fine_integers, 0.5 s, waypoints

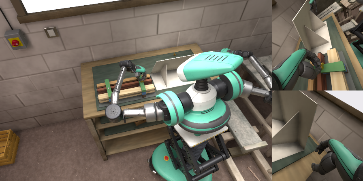R 371 -421 139, 38 14 -91, 86 31 41, 38, tips 15 20 124, 24 73 125, 7 73 125, -10 40 66, -21 39 59. L 446 199 131, 0 -1 -100, -16 99 -1, 1, tips 15 -41 122, 23 -57 124, 6 -57 124, -10 -43 56, -22 -41 51. Base. Camera -438 597 1141, 60 -24 -76, -41 -91 -4
37054,-42123,13903,16378,23432,5022,3799,1460,2023,12391,2351,7345,12507,654,7298,12512,-966,4016,6578,-2150,3864,5909,44645,19948,13082,2550,-31311,132,92,1543,-4086,12216,2251,-5678,12411,571,-5676,12431,-1023,-4269,5571,-2182,-4148,5106,0,0,0

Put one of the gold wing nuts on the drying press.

37042,-42172,13957,16376,23434,5017,3811,1469,2012,12393,2347,7388,12503,674,7292,12516,-970,4017,6593,-2086,3869,5784,44564,20026,13043,2585,-31296,107,3733,1533,-1807,12413,2388,-7410,12516,582,-7520,12492,-1012,-4030,6188,-2082,-3948,5707,13,-24,7
